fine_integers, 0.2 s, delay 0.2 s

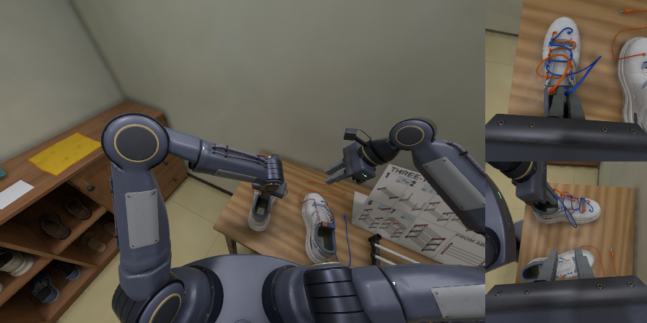R 363 -286 1108, 13 42 -90, 95 -30 0, 28. L 383 -103 969, 28 -11 -95, -38 -93 -1, 7. Base. Head 0 49. Camera 49 -2 1538, 66 0 -75, 0 -100 0
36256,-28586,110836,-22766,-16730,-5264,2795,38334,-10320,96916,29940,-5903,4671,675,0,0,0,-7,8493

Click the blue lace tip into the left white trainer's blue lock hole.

36276,-28578,110839,-22765,-16730,-5261,2795,38409,-10317,96249,29894,-5880,4763,0,1,-11,0,5,8494
